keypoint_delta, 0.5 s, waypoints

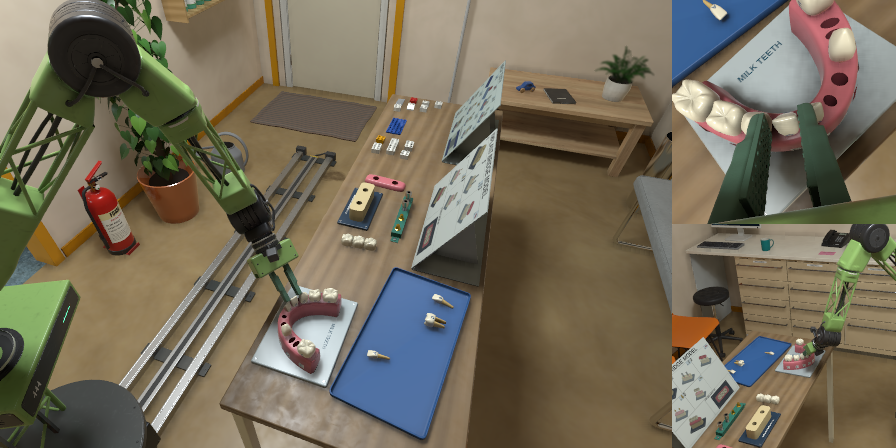R -102 832 634, 45 71 -54, -78 2 -63, 23. Base. Camera 913, 0 68 74, 100 0 0

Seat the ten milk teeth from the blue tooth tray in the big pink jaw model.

R524457494507503517522491504 B500500500
